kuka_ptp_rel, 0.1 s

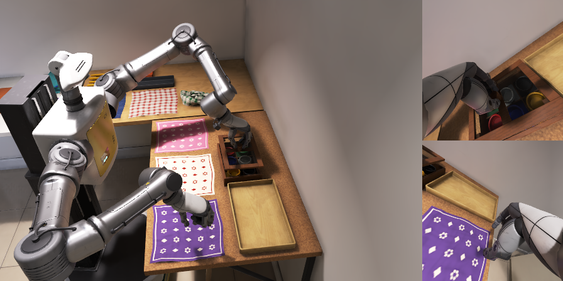R joints 67 91 -57 127 -109 67 -121, 512 -300 906, 0 0 -100, 100 0 0, 36, tips 13 15 134, 16 87 135, 7 47 80, -11 43 71. L joints 109 52 -104 101 -108 64 -89, 642 120 889, 0 1 -100, -98 -21 0, 16, tips 16 -34 134, 25 -66 135, 7 -65 136, -11 -60 131. Torso joints 573. Base. Camera 641 -988 1805, -8 78 -63, 100 8 -4

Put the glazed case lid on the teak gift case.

R: PTP_REL {A1 -0.15, A2 -0.11, A3 -0.10, A4 0.05, A5 -0.28, A6 -0.08, A7 0.16}
R: GRIP(35.9)
L: PTP_REL {A1 -0.49, A2 -0.68, A3 -0.19, A4 -0.04, A5 -0.69, A6 -0.17, A7 0.89}
L: GRIP(1.1)
SET_torso({t1 1.9})
